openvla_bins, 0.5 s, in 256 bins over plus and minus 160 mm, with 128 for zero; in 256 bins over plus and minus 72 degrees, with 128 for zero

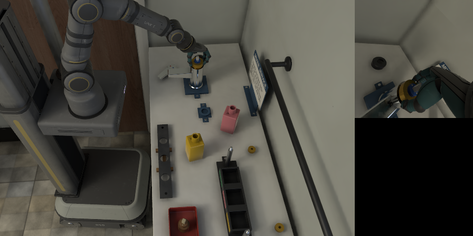R 80 -223 1252, -1 60 80, 93 -29 23, 41, tips 12 12 104, 18 66 105, 3 65 106. Base. Camera 1007, 0 -60 -80

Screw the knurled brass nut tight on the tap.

128 128 128 128 172 186 82 129 127 128 127 127 128 128 128 128 128 128 128
